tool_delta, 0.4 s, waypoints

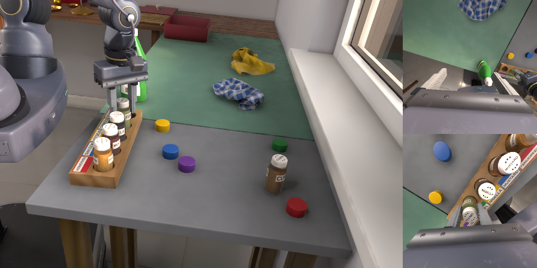R -156 384 725, 0 100 0, -79 0 -61, 37. L -99 148 1035, 0 100 0, 13 0 -99, 110. Base. Camera 1259, 4 52 86, 100 -8 0

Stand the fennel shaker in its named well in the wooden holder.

R501500508500501500517 L500500500 B500500500
